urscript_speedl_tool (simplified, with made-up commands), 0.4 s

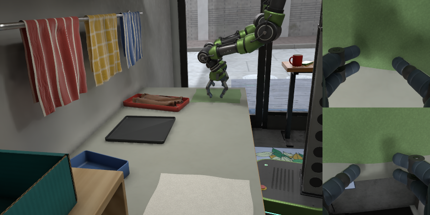R 340 478 1769, -6 100 3, -97 -7 21, 42, tips 0 -30 146, 12 29 147, -12 29 147. L 282 478 1528, -6 100 3, 97 7 -22, 41, tips 0 30 146, 12 -29 147, -12 -29 147. Base. Camera 515, -2 33 94, 100 6 0

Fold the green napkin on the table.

right: speedl(in_tool([0.007, 0.001, 0.002, 0.00, 0.00, 0.00]), a=5)
right: rq_move(170)
right: set_thumb([0.000, 0.000, 0.000])
right: set_index([0.000, 0.000, 0.000])
right: set_middle([0.000, 0.000, 0.000])
left: speedl(in_tool([-0.006, -0.004, 0.002, -0.01, 0.00, 0.02]), a=5)
left: rq_move(171)
left: set_thumb([0.000, 0.000, 0.000])
left: set_index([0.000, 0.000, 0.000])
left: set_middle([0.000, 0.000, 0.000])
set_base([0.000, 0.000, 0.000])
